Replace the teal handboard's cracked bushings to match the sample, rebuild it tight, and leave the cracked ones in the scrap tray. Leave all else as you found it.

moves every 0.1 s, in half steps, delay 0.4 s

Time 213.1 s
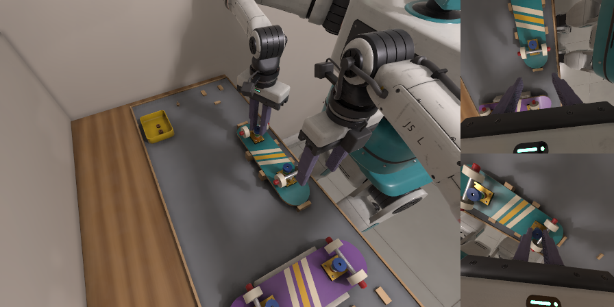C553 R522628371500600500432500573023e505554444 L548608317500600500590500543070e572553247

R500498500500612500500
R500498500500610500500e502488500
R500500500500612502500
R500498500500612502500
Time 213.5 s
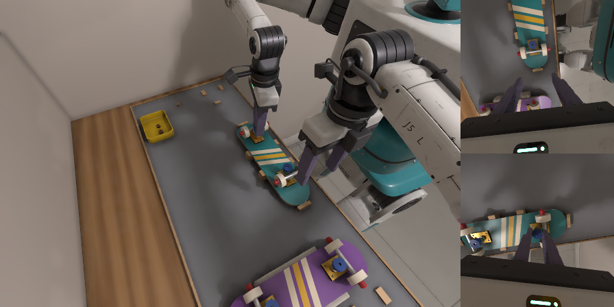C553 R522628371500600500508500600023e505553444 L548608317500600500590500543070e572553247

R500498500498610500500
R500500500498610500500e502490502
R500500500500612500500
R500498500500612502500
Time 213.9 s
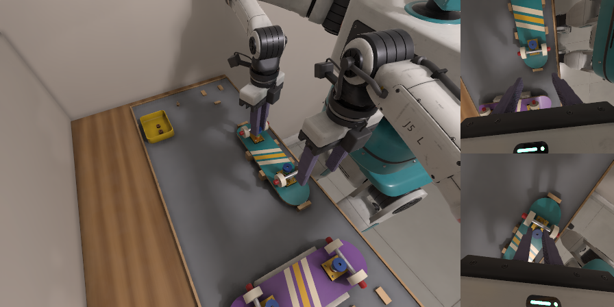C553 R522628371500600500581500559023e506551443 L548608317500600500590500543070e572553247

R500498500500612502500e502490498
R500498500500610500500
R500500500500610500500e502488498
R500500500500612500500
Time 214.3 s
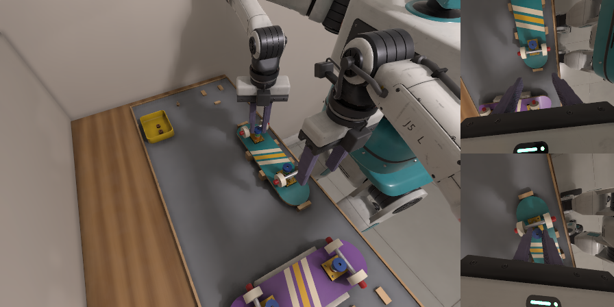C553 R522628371500600500597500478023e506549443 L548608317500600500590500543070e572553247

R500498500500608502500
R500498500500588502500e504484496
R500500500500562500514
R500500500500534500505
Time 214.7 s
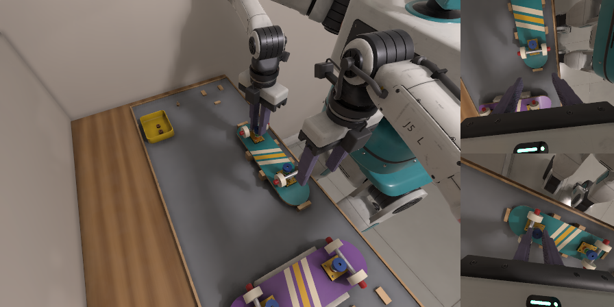C553 R522628371500600500547500412023e506547443 L548608317500600500590500543070e572553247

hold
hold
hold
hold
